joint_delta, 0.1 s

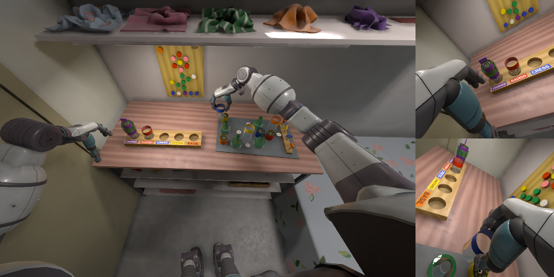R joints 62 36 -48 75 79 -67 -40, 794 -194 161, -1 0 -100, 46 89 -1, 50, tips 22 22 153, 33 92 154, 9 92 155. L joints 10 51 5 124 42 -79 24, 551 414 220, 0 0 -100, -100 0 0, 119, tips 21 14 152, 34 -130 154, 9 -130 154. Torso joints 553. Base. Head -8 53. Camera 123 -11 745, 60 -9 -80, -15 -99 0

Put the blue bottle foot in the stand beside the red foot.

R508453480499440528581485t500509499i500497500m500495499 L499500501500501501499500t500500500i499500500m500500500 B500500500
